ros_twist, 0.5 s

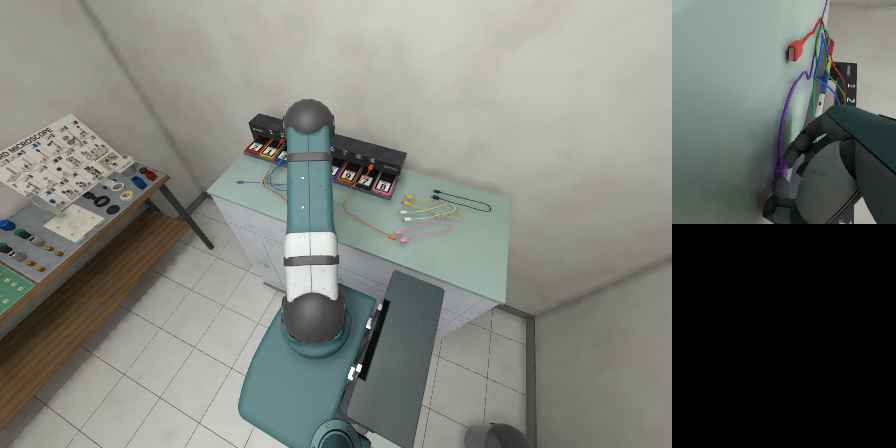R 276 -486 2, -23 -73 -64, 94 -33 4, 4, tips 16 33 106, 19 59 107, 7 43 72. Base. Head -66 55. Camera -31 107 784, 23 -52 -82, -91 -41 0

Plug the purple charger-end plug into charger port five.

twist: {linear: {x: 0.003, y: -0.001, z: 0.065}, angular: {x: 0.05, y: 0.06, z: 0.02}}
gripper: {position: 0.000}
thumb: {thumb_x: -0.001, thumb_y: -0.012, thumb_z: 0.008}
index: {index_x: -0.004, index_y: 0.012, index_z: 0.011}
middle: {middle_x: 0.000, middle_y: 0.000, middle_z: -0.010}
cmd_vel: {linear: {x: 0.000, y: 0.000}, angular: {z: 0.000}}
head: {pan: 0.00, tilt: 0.00}
